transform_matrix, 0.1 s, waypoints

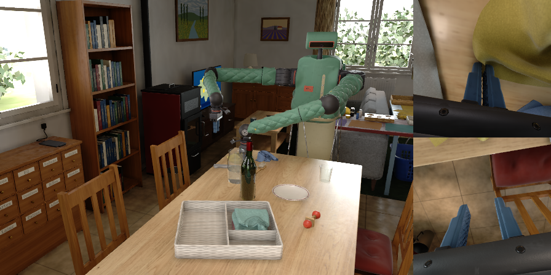R 651 -544 183, 0 0 -100, 100 8 0, 36. L 710 -320 13, -1 0 -100, -100 0 1, 4. Base. Camera 2655 320 811, -87 -40 -30, -42 91 0
right matrix: -0.083 0.997 0.002 0.651 0.997 0.083 0.002 -0.544 0.002 0.002 -1.000 0.183; gripper: 0.036
left matrix: -0.003 -1.000 -0.006 0.710 -1.000 0.003 -0.004 -0.320 0.004 0.006 -1.000 0.013; gripper: 0.004
base: 0.000 0.000 0.000

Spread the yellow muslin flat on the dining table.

right matrix: -0.088 0.996 -0.002 0.652 0.996 0.088 0.001 -0.544 0.001 -0.002 -1.000 0.183
left matrix: 0.003 -1.000 0.003 0.710 -1.000 -0.003 0.003 -0.320 -0.003 -0.003 -1.000 0.011; gripper: 0.007
